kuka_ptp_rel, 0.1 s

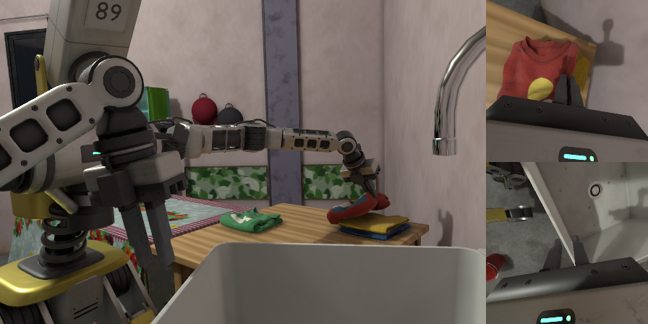R joints 76 44 -52 118 -91 110 -31, 394 -161 233, 12 12 -99, 97 18 14, 22. L joints 78 82 -86 49 74 -56 -122, 389 789 124, 24 49 -84, 97 -15 20, 4. Torso joints 308. Base. Camera 749 -485 400, -56 82 -12, 83 55 -5

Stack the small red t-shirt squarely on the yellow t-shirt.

L: PTP_REL {A1 -0.11, A2 -0.51, A3 0.15, A4 -0.46, A5 0.09, A6 0.40, A7 0.22}
L: GRIP(2.4)
